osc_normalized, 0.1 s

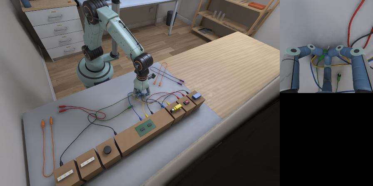R 486 114 3, 1 0 -100, 90 -44 1, 8, tips 0 -17 132, 11 6 131, -4 6 132. Base. Camera 885 -189 636, -50 38 -78, 54 84 6

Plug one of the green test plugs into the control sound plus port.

[0.000, 0.000, 0.000, 0.000, 0.000, 0.000, 0.63, 0.000, -0.019, -0.001, 0.019, 0.013, -0.001, -0.039, 0.020, -0.001, 0.000, 0.000, 0.000]
